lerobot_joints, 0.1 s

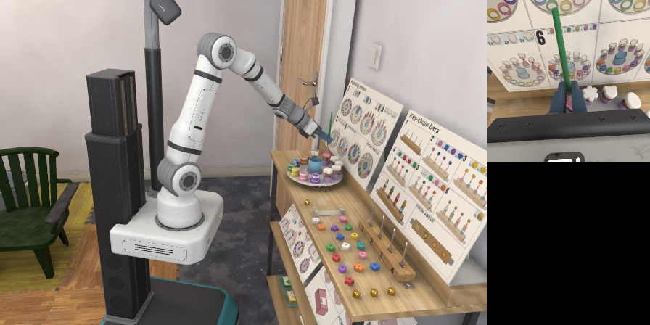R joints -48 14 117 -98 26 117, 550 402 139, 78 24 -57, 30 -95 0, 8. Torso joints 290. Base. Camera 473 -1038 655, -16 90 -41, 98 18 2
{"j1.pos": -48.4, "j2.pos": 14.2, "j3.pos": 116.7, "j4.pos": -97.6, "j5.pos": 25.6, "j6.pos": 116.9, "grip.pos": 7, "t1.pos": 290.3, "forward.pos": 0.0, "left.pos": 0.0, "turn_left.pos": 0.0}

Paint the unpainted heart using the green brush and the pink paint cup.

{"j1.pos": -48.4, "j2.pos": 14.7, "j3.pos": 116.1, "j4.pos": -97.7, "j5.pos": 25.4, "j6.pos": 117.0, "grip.pos": 0, "t1.pos": 290.1, "forward.pos": 0.1, "left.pos": 0.0, "turn_left.pos": 0.0}
